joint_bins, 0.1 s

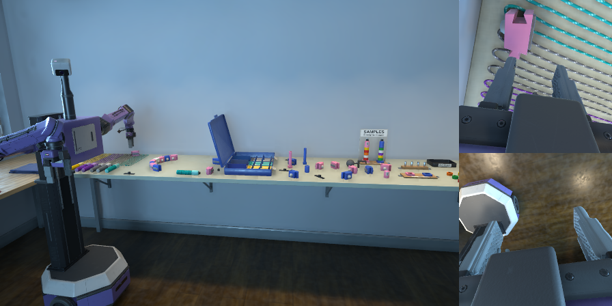R joints 103 102 96 117 43 139 142, 349 -481 250, 0 0 -100, 0 -100 0, 94. L joints 150 71 -106 56 72 -79 -83, -51 811 96, 0 0 -100, 28 -96 0, 49. Torso joints 688. Base. Camera 1339 -1580 641, -21 95 -23, 98 21 -3

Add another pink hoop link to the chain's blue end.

128 128 129 129 128 129 128 255 135 136 113 121 156 116 122 134 128 128 128 128
